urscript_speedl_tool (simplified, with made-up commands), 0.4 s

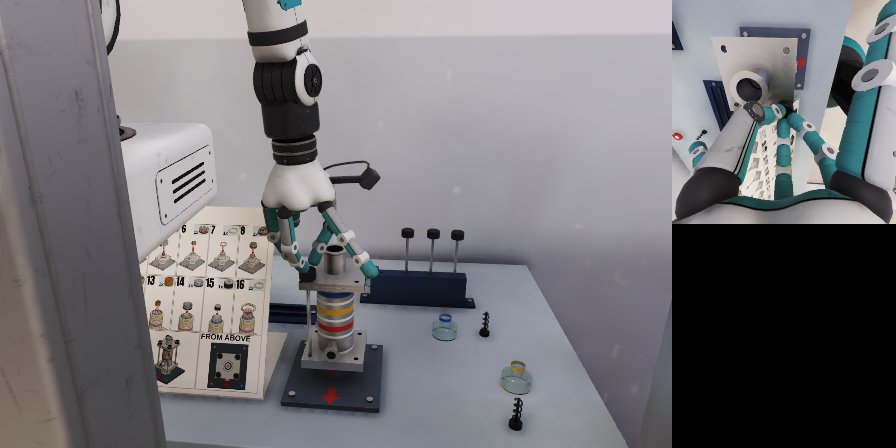R -46 294 677, 6 100 5, -86 8 -51, 6, tips 0 -11 146, 113 -36 129, 7 9 147, -7 8 147, -112 -37 130. Base. Camera 520, 0 34 94, 100 1 0

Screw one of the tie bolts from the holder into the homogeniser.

speedl(in_tool([0.000, 0.006, 0.023, 0.00, 0.00, 1.02]), a=5)
rq_move(247)
set_thumb([0.000, 0.000, 0.000])
set_index([0.000, 0.000, 0.000])
set_middle([0.000, 0.000, 0.000])
set_ring([0.000, 0.000, 0.000])
set_little([0.000, 0.000, 0.000])
set_base([0.000, 0.000, 0.000])
